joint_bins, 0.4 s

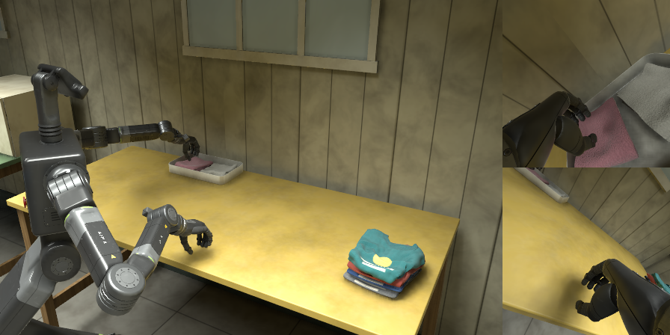R joints 19 63 -36 137 32 -58 38, 381 -192 48, 15 8 -98, 89 42 17, 30, tips 15 24 125, 21 69 126, 4 69 125, -12 70 121, -27 72 109. L joints 62 57 -58 65 40 -47 46, 635 545 66, 20 10 -97, -86 -46 -23, 33, tips 15 -23 124, 21 -71 125, 4 -71 125, -13 -71 122, -28 -73 109. Torso joints 266. Base. Camera -31 -1491 905, 40 83 -39, 90 -44 -2

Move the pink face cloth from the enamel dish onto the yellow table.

128 128 128 128 128 128 128 79 128 128 128 128 128 128 128 128 128 128 128 128 128 128 128 122 142 131 158 127 110 144 88 128 128 128 128 128 128 128 128 128 128 128 128 128 128 128 128 128 128 128
